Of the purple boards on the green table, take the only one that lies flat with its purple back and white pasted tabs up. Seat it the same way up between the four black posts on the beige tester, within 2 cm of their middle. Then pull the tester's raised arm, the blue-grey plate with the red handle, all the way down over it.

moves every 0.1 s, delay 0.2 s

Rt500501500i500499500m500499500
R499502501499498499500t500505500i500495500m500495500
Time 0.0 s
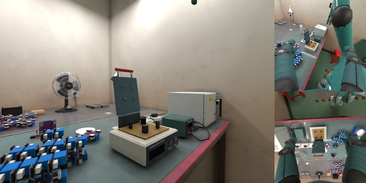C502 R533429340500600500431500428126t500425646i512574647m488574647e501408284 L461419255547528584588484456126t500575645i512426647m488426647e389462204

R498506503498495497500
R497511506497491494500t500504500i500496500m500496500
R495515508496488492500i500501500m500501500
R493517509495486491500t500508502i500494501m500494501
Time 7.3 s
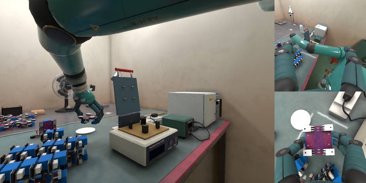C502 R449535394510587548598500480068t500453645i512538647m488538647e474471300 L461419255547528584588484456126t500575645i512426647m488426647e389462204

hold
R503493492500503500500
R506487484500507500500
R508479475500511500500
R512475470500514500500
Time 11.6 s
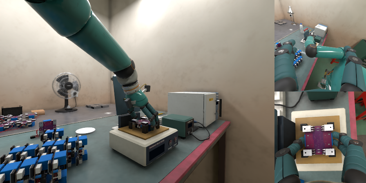C502 R509535375534587536573500431072t500450645i512540647m488540647e470462286 L461419255547528584588484456126t500575645i512426647m488426647e388462204

Rt500489500i500515500m500515500
Rt500492500
Rt500497500
Rt500502500
Rt500502500
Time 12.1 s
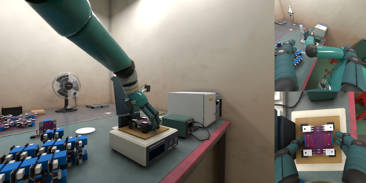C502 R509535375534587536573500431093t500442646i512551647m488552647e470462286 L461419255547528584588484456126t500575645i512426647m488426647e389462204

hold
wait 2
R500487500t500505500i500497500m500497500
R499474500501500501500t500512500i500489500m500489500
R498465497502500504500i500489500
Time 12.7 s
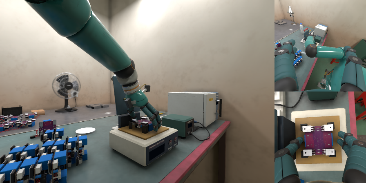C502 R509534375534587536573500431094t500443646i512555647m488555647e470462286 L461419255547528584588484456126t500575645i512426647m488426647e389462204

R496464493503500507500t500508500i500489500m500489500e504468488
R494471490505501512500t500505500i500488500m500489500e505466485
R493481489507501515500t500504500i500488500m500488500e505471484
R494486490508500516500t500505500i500495500m500490500e503482485
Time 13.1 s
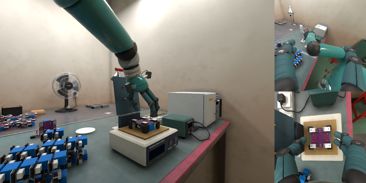C502 R508520373527588539572509431070t500455646i512543647m488543647e470453282 L461419255547528584588484456126t500575645i512426647m488426647e389462204

R495485492508499517500t500509500i500495500m500495500e502486486
R496485494508499517500t500502499m500498499e504487492
R498483498508499517500t500509498i500490498m500492498e503490496
R500482501507498517500t500502500i500499500m500499500e504491503
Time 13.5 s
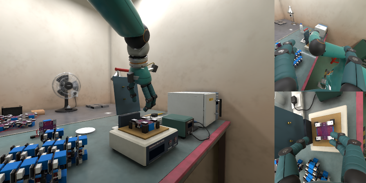C502 R505513370505587550567534434054t500462646i512534647m488533647e472443276 L460419255547528584588484456126t500575645i512426647m488426647e389462204

R501481504507497517500t500509499i500494499m500494499
R502479508507495517500t500501501i500503501m500503501
R502476512506494517500
R503473517505493516500e522474528
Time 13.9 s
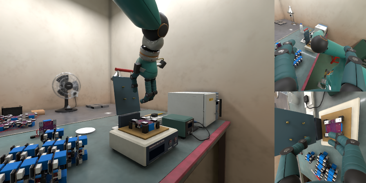C502 R504505371482579559558557441042t500469645i512528646m488528646e474439277 L460419255547528584588484456126t500575645i512426647m488426647e389462204

R501469522503491516500m500501500e529471533
R499464527501489515500e528480536
R496460530499487513500e526488536
R489459529495487510500
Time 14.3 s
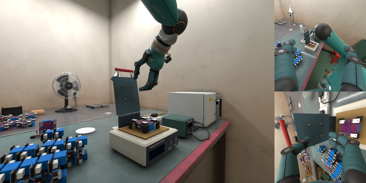C502 R504492379457568559548573452046t500467645i512531647m488531647e483428288 L461419255547528584588484456126t500575645i512426647m488426647e388462204

R484460526493487507500
R484468519493490504500
R487476512495493502500
R492487506497496501500
